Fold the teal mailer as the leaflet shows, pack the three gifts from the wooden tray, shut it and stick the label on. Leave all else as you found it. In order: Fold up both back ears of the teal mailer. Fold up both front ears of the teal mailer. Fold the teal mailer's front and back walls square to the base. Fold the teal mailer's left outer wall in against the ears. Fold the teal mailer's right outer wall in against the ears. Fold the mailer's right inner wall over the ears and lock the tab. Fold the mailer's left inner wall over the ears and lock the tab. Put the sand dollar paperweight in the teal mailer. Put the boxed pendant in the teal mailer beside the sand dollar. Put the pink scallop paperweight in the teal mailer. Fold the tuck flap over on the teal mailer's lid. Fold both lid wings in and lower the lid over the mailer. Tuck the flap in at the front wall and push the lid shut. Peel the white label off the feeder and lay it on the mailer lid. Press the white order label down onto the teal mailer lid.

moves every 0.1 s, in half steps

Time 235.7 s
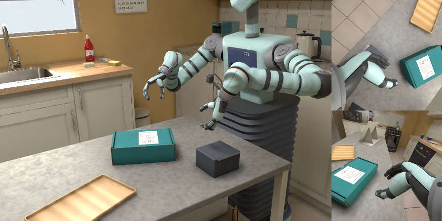C520 R485608587505584445400500491045t513511605i518568605m503568605e507617674 L531607517443549566495417556045t513489605i518432606m503431606e629577511

R499498503
hold
hold
hold
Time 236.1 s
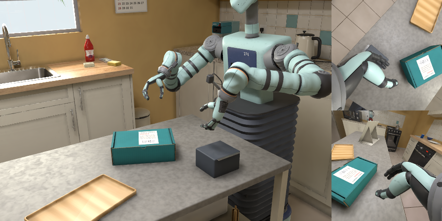C520 R484608587505584446400500491045t513511605i518568605m503568605e507617674 L531607517444549567495417556045t513489605i518432606m503431606e628576511

hold
R502498504 L504498503
L502498504
hold
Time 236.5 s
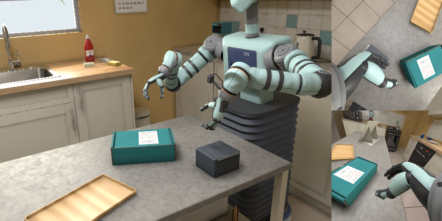C520 R485608588505584446400500491045t513511605i518568605m503568605e507617674 L531606517444549567495417556045t513489605i518432606m503431606e629576511

hold
hold
hold
hold
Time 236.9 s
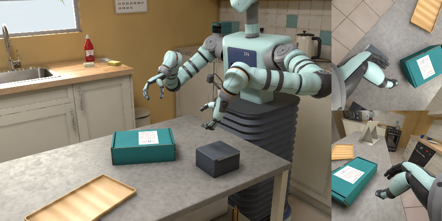C520 R485608588505584446400500491045t513511605i518568605m503568605e507617674 L531606517444549567495417556045t513489605i518432606m503431606e629576511

hold
hold
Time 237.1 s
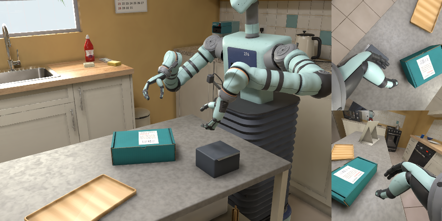C520 R485608588505584446400500491045t513511605i518568605m503568605e507617674 L531606517444549567495417556045t513489605i518432606m503431606e629576511

hold
hold
hold
hold
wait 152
done
